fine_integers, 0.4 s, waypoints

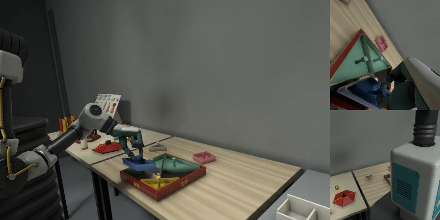R 312 -367 110, -5 -39 -92, 88 -45 14, 4, tips 15 32 124, 16 57 126, 7 45 62, -10 43 56, -22 42 51. Base. Camera -310 -849 408, 86 48 -17, 47 -88 -9
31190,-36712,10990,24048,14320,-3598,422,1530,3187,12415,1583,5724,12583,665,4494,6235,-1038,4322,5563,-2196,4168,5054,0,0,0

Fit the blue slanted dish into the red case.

31392,-36778,8956,24210,13931,-3454,0,1628,4548,12014,1772,4415,12083,662,4491,6218,-1078,4281,5515,-2151,4164,5050,1,-17,0
